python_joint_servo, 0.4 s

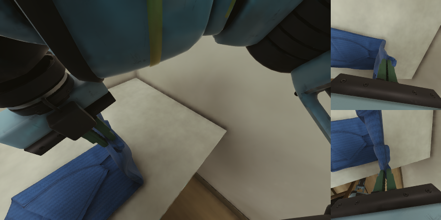R joints 150 -8 -86 90 114 -100 59, 350 96 289, 14 -17 -97, 62 -75 22, 6. L joints 126 49 -68 102 -80 103 -84, 510 235 287, 14 -17 -98, 63 -75 22, 2. Torso joints 380. Base. Head -6 43. Camera 206 -8 488, 73 -7 -68, -10 -99 0
right.servo_j([2.621, -0.143, -1.499, 1.578, 1.998, -1.751, 1.032])
right.gripper.move(0.006)
left.servo_j([2.200, 0.851, -1.185, 1.782, -1.397, 1.796, -1.461])
left.gripper.move(0.002)
torso.move(0.380)
base.move(0.000, 0.000, 0.000)
head.move(-0.101, 0.752)

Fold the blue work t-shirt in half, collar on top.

right.servo_j([2.618, -0.124, -1.501, 1.594, 1.997, -1.752, 1.038])
right.gripper.move(0.004)
left.servo_j([2.201, 0.826, -1.187, 1.768, -1.403, 1.794, -1.460])
left.gripper.move(0.000)
base.move(-0.001, 0.001, 0.009)
head.move(-0.098, 0.751)
